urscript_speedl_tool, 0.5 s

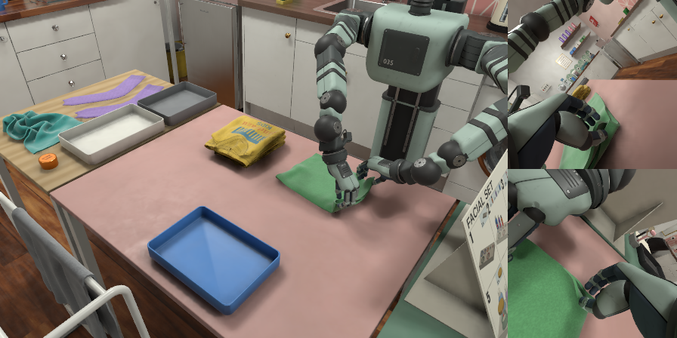R 243 692 805, -6 99 10, 54 11 -83, 13, tips 12 28 103, 18 53 105, 4 54 105, -11 53 102. L 338 698 904, -24 92 31, 59 39 -71, 18, tips 12 -24 105, 18 -54 105, 3 -55 105, -10 -54 102. Base. Camera 1534, 0 59 81, 100 0 0

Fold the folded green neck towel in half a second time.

speedl(in_tool([-0.001, -0.006, -0.015, -0.07, 0.00, 0.00]), a=5) # right
rq_move(169) # right
set_thumb([0.001, -0.014, 0.001]) # right
set_index([0.000, 0.010, 0.002]) # right
set_middle([0.000, 0.012, 0.002]) # right
set_ring([0.000, 0.012, 0.000]) # right
speedl(in_tool([0.001, -0.006, -0.014, -0.10, 0.00, 0.00]), a=5) # left
rq_move(166) # left
set_thumb([0.000, 0.010, 0.000]) # left
set_index([0.000, -0.011, 0.000]) # left
set_middle([0.000, -0.012, 0.000]) # left
set_ring([0.000, -0.010, 0.000]) # left
set_base([0.000, 0.000, 0.000])
